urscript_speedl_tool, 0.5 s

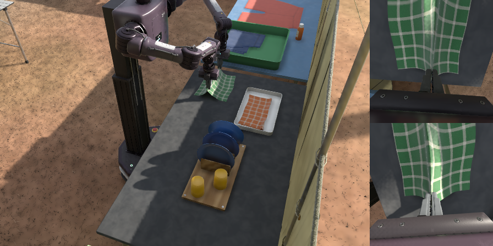R 113 1199 1562, 2 100 0, 93 -2 -36, 2. L 195 1199 1773, 1 100 -3, -93 2 36, 3. Base. Camera 1267, -2 69 72, 100 2 0

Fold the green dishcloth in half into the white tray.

speedl(in_tool([-0.083, 0.095, -0.144, -0.10, 0.00, 0.00]), a=5) # right
rq_move(255) # right
speedl(in_tool([0.084, -0.092, -0.140, 0.12, 0.19, -0.01]), a=5) # left
rq_move(242) # left
set_base([0.000, 0.000, 0.000])
